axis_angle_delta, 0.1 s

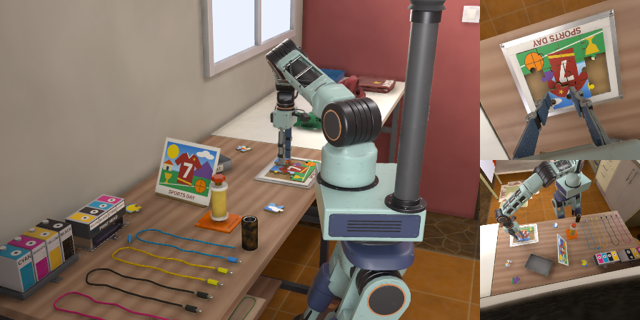R 166 -644 44, 0 -1 -100, 36 93 -1, 47. Base. Camera 219 1253 795, 5 -93 -37, -100 -5 -1

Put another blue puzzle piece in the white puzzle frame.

position: 0.0 0.1 -0.1; rotation: 0.65 -0.04 0.76 0.1; gripper: 4.3
